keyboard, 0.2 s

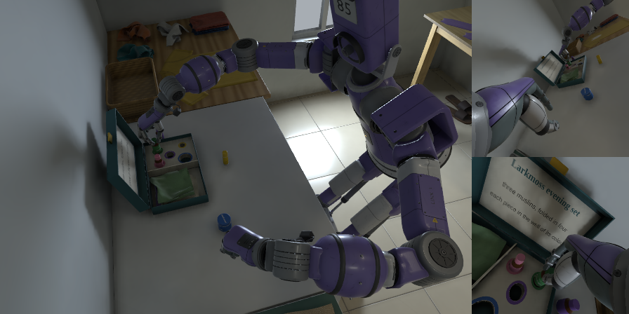R -344 889 950, 0 100 0, -96 0 -27, 9, tips 15 33 124, 24 53 125, 5 61 125, -10 43 56. L -32 783 432, -20 97 17, 75 26 -61, 13, tips 15 -27 124, 15 -67 126, 6 -44 74, -10 -40 66. Base. Camera 971, -3 72 69, 100 5 0

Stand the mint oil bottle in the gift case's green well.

R> f4 x9
